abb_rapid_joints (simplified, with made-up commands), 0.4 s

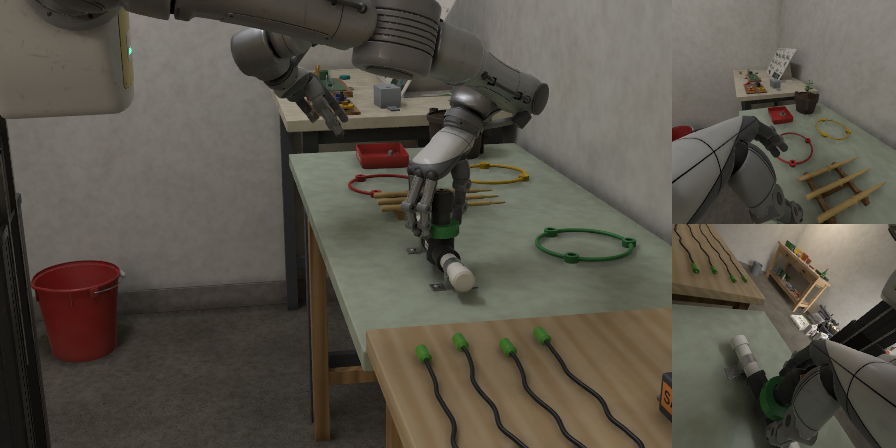R joints 75 17 -87 45 -81 105 14, 589 -61 75, 0 1 -100, -89 -46 -1, 65, tips 12 10 134, 25 91 136, 7 92 136, -11 44 71. L joints 95 49 -118 134 -136 98 26, 498 261 178, 60 -11 -79, -19 -98 0, 74, tips 11 -6 134, 26 -96 135, 7 -96 135, -11 -43 71. Torso joints 766. Camera 150 -1342 500, 20 93 -30, 98 -21 -2
T_ROB_R: MoveAbsJ [75.1,17.3,-86.9,45.0,-80.8,105.0,14.5], v10, fine, tool0;
T_ROB_R: g_MoveTo 65.1;
T_ROB_R: Set_thumb [12.0,10.2,134.1];
T_ROB_R: Set_index [25.4,91.3,135.6];
T_ROB_R: Set_middle [7.0,91.6,135.6];
T_ROB_R: Set_ring [-10.8,43.8,70.8];
T_ROB_L: MoveAbsJ [95.0,49.2,-117.7,133.9,-135.7,97.6,25.6], v10, fine, tool0;
T_ROB_L: g_MoveTo 74.4;
T_ROB_L: Set_thumb [11.2,-5.7,133.8];
T_ROB_L: Set_index [25.5,-96.3,135.1];
T_ROB_L: Set_middle [7.0,-96.3,135.2];
T_ROB_L: Set_ring [-10.6,-43.5,71.3];
Set_torso [765.6];

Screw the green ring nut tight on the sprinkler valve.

T_ROB_R: MoveAbsJ [82.3,18.0,-97.0,63.2,-97.0,100.3,-17.1], v200, fine, tool0;
T_ROB_R: g_MoveTo 64.7;
T_ROB_R: Set_thumb [12.0,9.9,134.3];
T_ROB_R: Set_index [25.3,91.1,135.6];
T_ROB_R: Set_ring [-10.8,43.6,70.3];
T_ROB_L: g_MoveTo 74.6;
T_ROB_L: Set_thumb [11.2,-6.1,134.2];
T_ROB_L: Set_index [25.5,-95.7,135.7];
T_ROB_L: Set_middle [6.9,-96.1,135.2];
T_ROB_L: Set_ring [-10.6,-43.5,71.4];
